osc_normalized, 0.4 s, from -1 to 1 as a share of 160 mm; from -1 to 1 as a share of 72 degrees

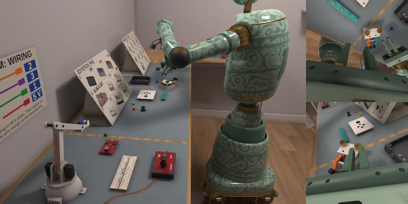R 528 115 881, -9 92 -39, 99 11 1, 12. L 436 244 993, -1 -24 -97, 70 -69 16, 33. Base. Camera -161 1438 1372, 46 -78 -43, -86 -50 -1

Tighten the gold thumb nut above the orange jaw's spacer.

[-0.002, -0.002, 0.003, 0.000, 0.000, 0.000, 0.79, -0.009, -0.160, -0.227, 0.049, 0.037, 0.222, 0.39, 0.000, 0.000, 0.000]
